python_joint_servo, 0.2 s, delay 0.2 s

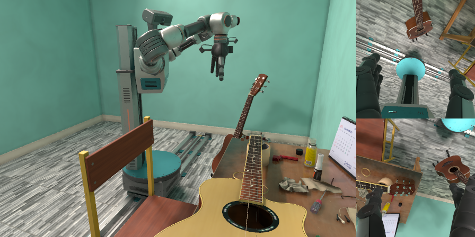R joints 159 77 -130 125 117 -105 -44, 414 -456 332, 0 0 -100, 0 100 0, 126, tips 0 -76 145, 23 99 132, 0 74 147, -23 99 132. L joints 119 9 -95 76 -62 97 -22, 484 -32 372, 0 0 -100, 0 -100 0, 126, tips 0 76 145, 23 -74 147, 0 -74 147, -23 -74 147. Torso joints 465. Base. Camera 263 -1591 471, -4 95 -29, 100 3 -2
right.servo_j([2.778, 1.340, -2.278, 2.175, 2.041, -1.835, -0.768])
right.gripper.move(0.126)
right.move_thumb(0.000, -0.076, 0.145)
right.move_index(0.023, 0.099, 0.132)
right.move_middle(0.000, 0.074, 0.147)
right.move_ring(-0.023, 0.099, 0.132)
left.servo_j([2.084, 0.149, -1.653, 1.332, -1.076, 1.685, -0.380])
left.gripper.move(0.126)
left.move_thumb(0.000, 0.076, 0.145)
left.move_index(0.023, -0.074, 0.147)
left.move_middle(0.000, -0.074, 0.147)
left.move_ring(-0.023, -0.074, 0.147)
torso.move(0.465)
base.move(0.000, 0.000, 0.000)

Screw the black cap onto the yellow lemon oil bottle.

right.servo_j([2.780, 1.342, -2.276, 2.178, 2.041, -1.835, -0.766])
right.move_thumb(0.000, -0.075, 0.145)
right.move_index(0.023, 0.104, 0.128)
right.move_ring(-0.023, 0.104, 0.128)
left.servo_j([2.084, 0.150, -1.653, 1.333, -1.075, 1.685, -0.380])
base.move(-0.040, -0.109, 0.238)
